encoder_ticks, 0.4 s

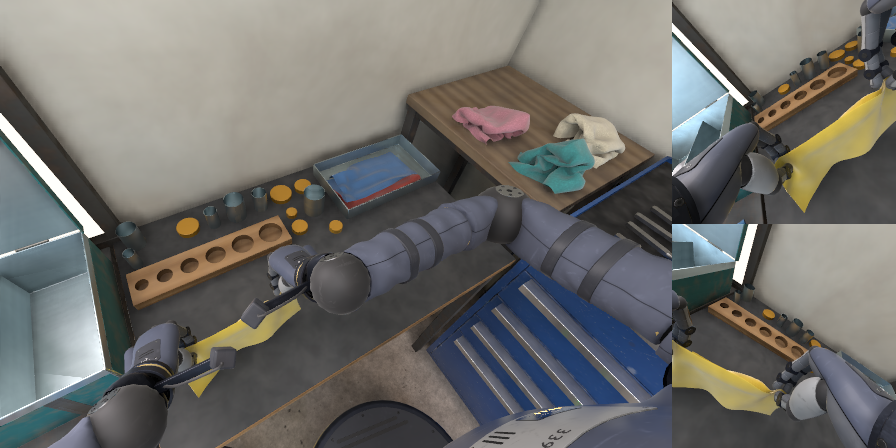R joints 71 -5 -87 101 33 -93 91, 425 182 125, 0 11 -99, 98 19 2, 0, tips 14 39 123, 24 52 125, 6 53 124, -10 43 56, -22 42 51. L joints 56 99 -87 138 29 -44 82, 374 355 85, 5 -13 -99, -98 -20 -3, 0, tips 16 -44 122, 23 -57 125, 6 -56 123, -10 -43 56, -22 -42 51. Torso joints 686. Base. Camera 170 213 665, 55 -26 -80, -33 -94 8
2851,1996,1059,3196,2424,993,3081,0,14,39,123,24,52,125,6,53,124,-10,43,56,-22,42,51,2680,3176,1060,3623,2374,1547,2985,0,16,-44,122,23,-57,125,6,-56,123,-10,-43,56,-22,-42,51,686,0,0,2048

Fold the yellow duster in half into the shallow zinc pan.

2857,2024,1064,3227,2417,990,3078,0,17,55,117,21,42,121,5,47,121,-11,43,56,-22,42,51,2704,3170,1117,3642,2452,1500,2946,0,17,-55,117,22,-49,122,6,-50,120,-10,-43,56,-22,-42,51,686,0,0,2048
